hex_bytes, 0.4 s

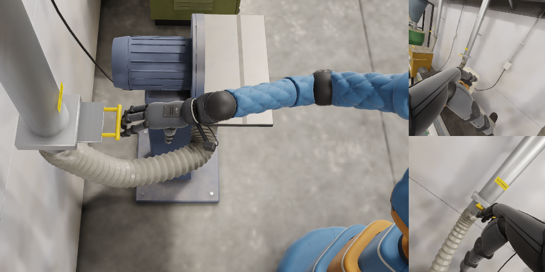R -87 1127 540, -41 91 1, -91 -41 3, 96, tips 17 -13 122, 29 106 123, 6 105 125, -18 107 121. L 434 849 26, -78 49 39, 47 3 88, 96, tips 17 13 122, 29 -106 124, 6 -107 125, -18 -107 121. Camera 2387, 5 90 43, 100 -5 0

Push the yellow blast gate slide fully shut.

80C97B8A580080080000080080080080080080080080F7FE8008008008008057FD800800800000800800800800800800800800800800800800
